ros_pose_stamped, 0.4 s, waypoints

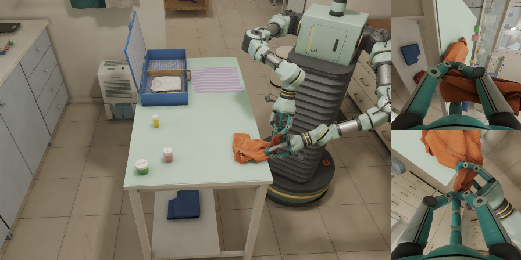R 641 0 989, 34 6 -94, -61 77 -17, 1, tips 0 -8 147, 7 5 148, -7 5 147. L 655 -21 872, 57 -74 -34, 58 7 81, 0, tips 0 5 147, 6 -3 148, -4 -4 149. Base. Camera 1645 231 1855, -63 -40 -66, -53 84 -1
right_pose: {position: {x: 0.6414, y: -0.0003, z: 0.9891}, orientation: {x: -0.337, y: 0.925, z: -0.031, w: 0.171}}
right_gripper: {position: 0.0005}
right_thumb: {thumb_x: 0.0000, thumb_y: -0.0079, thumb_z: 0.1471}
right_index: {index_x: 0.0068, index_y: 0.0050, index_z: 0.1476}
right_middle: {middle_x: -0.0068, middle_y: 0.0049, middle_z: 0.1471}
left_pose: {position: {x: 0.6552, y: -0.0210, z: 0.8716}, orientation: {x: 0.680, y: 0.457, z: 0.038, w: 0.572}}
left_gripper: {position: 0.0000}
left_thumb: {thumb_x: 0.0000, thumb_y: 0.0048, thumb_z: 0.1475}
left_index: {index_x: 0.0055, index_y: -0.0031, index_z: 0.1481}
left_middle: {middle_x: -0.0043, middle_y: -0.0037, middle_z: 0.1487}
base: {forward: 0.0000, left: 0.0000, turn_left: 0.000}

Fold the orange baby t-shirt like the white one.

right_pose: {position: {x: 0.6416, y: -0.0001, z: 0.9938}, orientation: {x: -0.337, y: 0.925, z: -0.031, w: 0.172}}
right_gripper: {position: 0.0458}
right_thumb: {thumb_x: 0.0000, thumb_y: 0.0237, thumb_z: 0.1234}
right_index: {index_x: -0.0307, index_y: -0.0177, index_z: 0.1099}
right_middle: {middle_x: 0.0290, middle_y: -0.0170, middle_z: 0.1104}
left_pose: {position: {x: 0.6545, y: -0.0208, z: 0.8704}, orientation: {x: 0.680, y: 0.457, z: 0.038, w: 0.573}}
left_gripper: {position: 0.0556}
left_thumb: {thumb_x: 0.0000, thumb_y: -0.0280, thumb_z: 0.1222}
left_index: {index_x: -0.0337, index_y: 0.0194, index_z: 0.1076}
left_middle: {middle_x: 0.0350, middle_y: 0.0202, middle_z: 0.1062}
base: {forward: -0.0001, left: 0.0000, turn_left: 0.000}
